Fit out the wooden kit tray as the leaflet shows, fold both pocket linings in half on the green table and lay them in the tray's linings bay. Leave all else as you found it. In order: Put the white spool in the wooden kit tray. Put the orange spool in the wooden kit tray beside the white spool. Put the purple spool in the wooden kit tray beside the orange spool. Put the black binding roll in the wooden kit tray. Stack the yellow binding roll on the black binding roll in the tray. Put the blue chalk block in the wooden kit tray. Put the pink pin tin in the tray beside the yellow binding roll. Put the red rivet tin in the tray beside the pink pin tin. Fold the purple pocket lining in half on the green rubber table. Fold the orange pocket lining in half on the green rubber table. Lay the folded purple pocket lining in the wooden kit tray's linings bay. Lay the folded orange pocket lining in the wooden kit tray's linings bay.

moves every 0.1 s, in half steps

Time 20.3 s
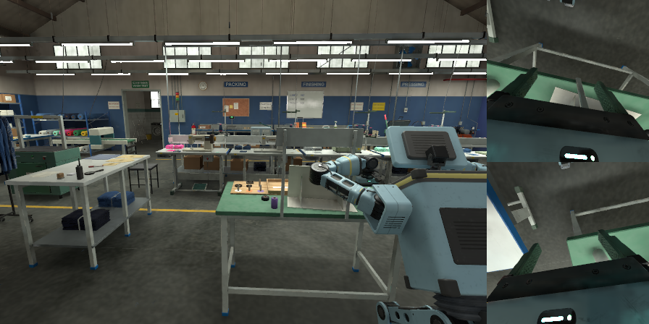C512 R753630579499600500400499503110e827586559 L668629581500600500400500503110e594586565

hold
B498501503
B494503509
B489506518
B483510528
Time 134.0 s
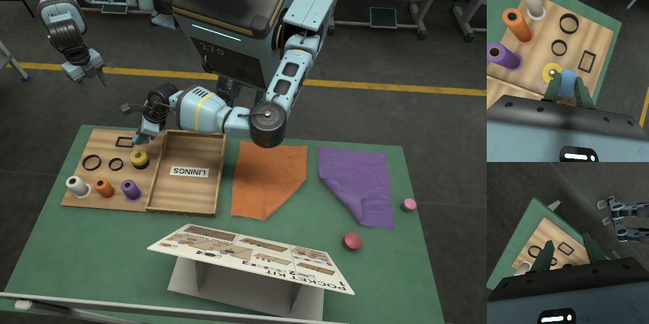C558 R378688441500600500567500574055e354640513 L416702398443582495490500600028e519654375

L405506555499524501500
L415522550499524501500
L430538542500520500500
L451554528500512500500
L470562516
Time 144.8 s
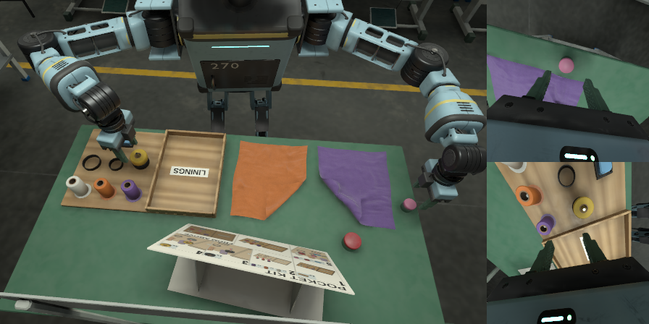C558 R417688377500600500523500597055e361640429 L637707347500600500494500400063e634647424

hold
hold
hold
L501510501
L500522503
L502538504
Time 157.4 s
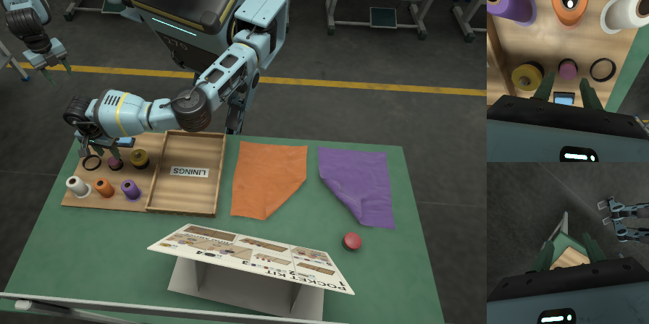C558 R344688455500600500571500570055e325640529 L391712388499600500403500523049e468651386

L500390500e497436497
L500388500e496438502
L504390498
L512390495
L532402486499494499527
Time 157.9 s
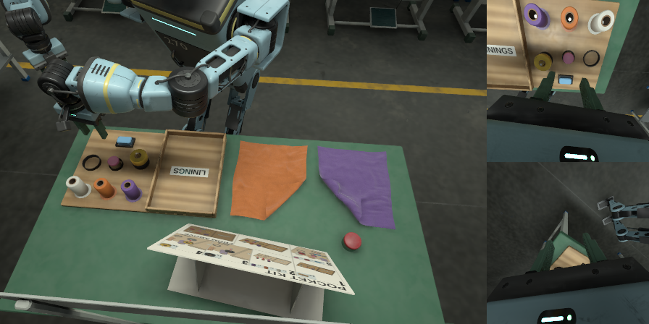C558 R344688455500600500571500570055e325639529 L393679387499600500403499523049e469635386

L555420474497488497500
L576446463497482497500e563468468
L593470457496476496500e579478463
L602488452496474496500e590486463
L602496452496476496500e599476471
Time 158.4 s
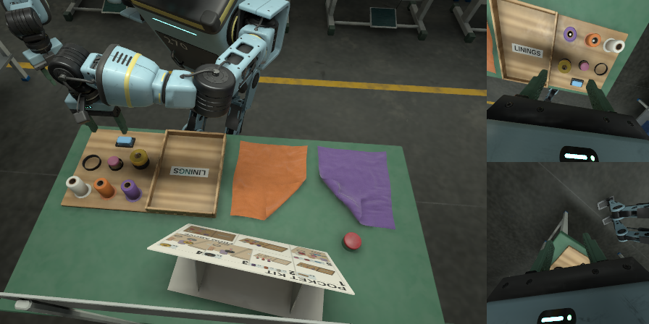C558 R344688455500600500571500570055e325639529 L411666379502600496400502508076e487627378

L605500452496478496500e598484475
L602496455494478497500e592494481
L604504453496476496500e591504485
L604496451496476496500e592496494
L605502452496478496500
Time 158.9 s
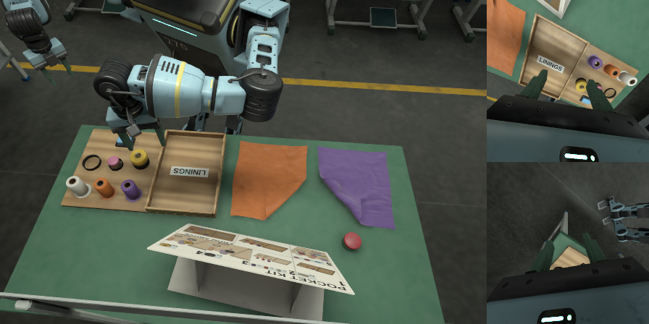C558 R344688455500600500571500570055e325640529 L442666365506600492401505484076e514625373

L604498453494478497500
L602502455496476496500
L604500453494476495500
L602500452494478495500e577502516
L604498453496478496500
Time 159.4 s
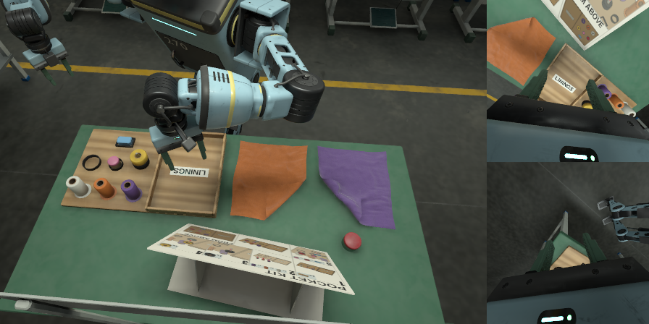C558 R344688455500600500571500570055e325639529 L470666352511599489407507463076e537627375

L604498453496476496500
L604500453494476497500
L604500453494478497500
L604500453496478496500e558510525
L604498453494476495500e548506527
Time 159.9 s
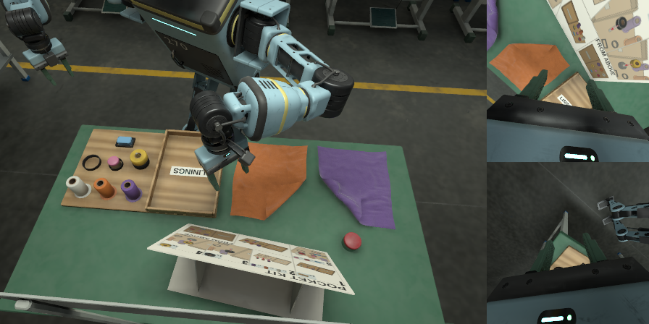C558 R344688455500600500571500570055e325639529 L498666340516598488418506444076e555631381

L604498453494476495500e545506527
L605500455494476497500
L605500455494476497500
L607498453494478495500
L604500453494478495500
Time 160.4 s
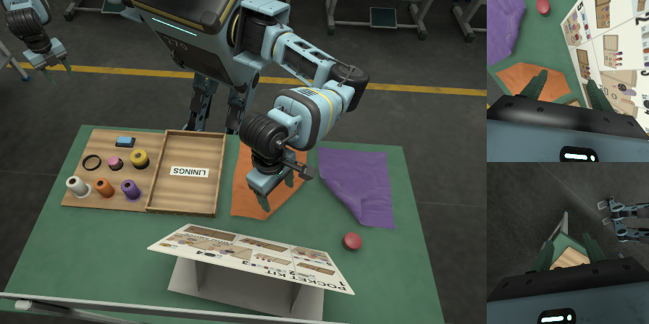C558 R344688455500600500571500570055e325640529 L527665327522597487433506426076e565633387

L602500455494478497500
L602498455494476497500
L604498453494476495500e507498504
L602500455494478495500e499494499
L602502455493478496500e493496496
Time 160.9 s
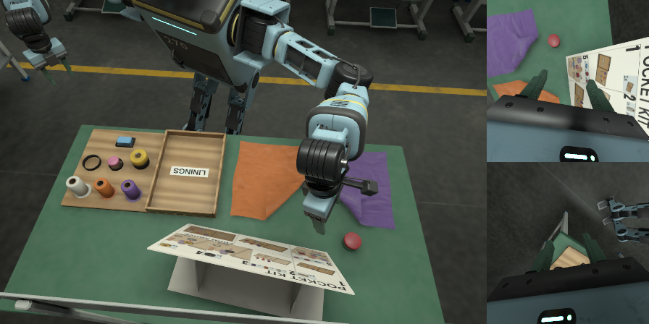C558 R344688455500600500571500570055e325639529 L555665315528595488451504413076e568634389

L602508455493476496500e485498489
L593520457493476496500e482500484
L575538465494480497500e481504485
L555556474496488496500
L533566481497496497500
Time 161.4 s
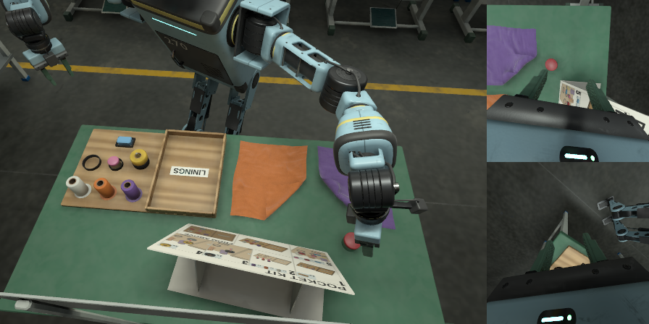C558 R344688455500600500571500570055e325639529 L578674305532594490468501405076e564635386

L516574488
L508576494
L503568497
L499550499
L497528500
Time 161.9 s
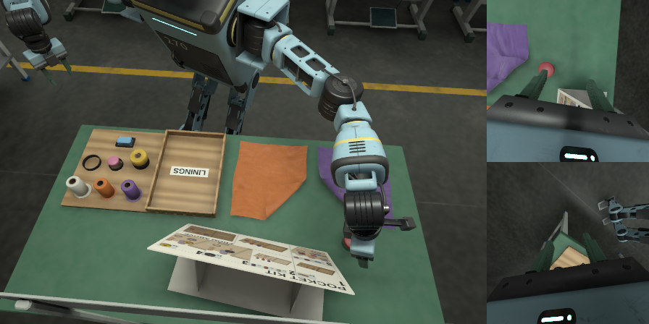C558 R344688455500600500571500570055e325639529 L581691303533594490468500405076e564641386

hold
hold
hold
B500498503
B501491510
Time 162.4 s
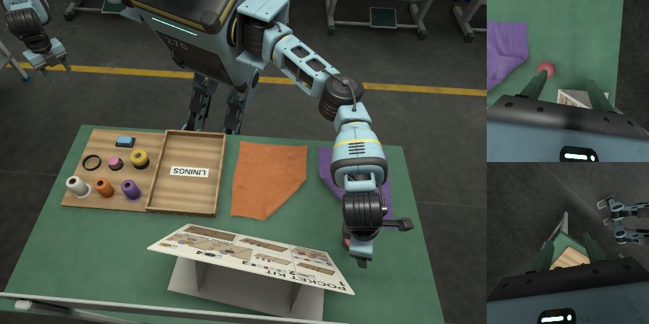C558 R344688455500600500571500570055e324639528 L581693304533594489468500405076e565642387

B502483520
B502478526
B502478526
B501483519
B500492509
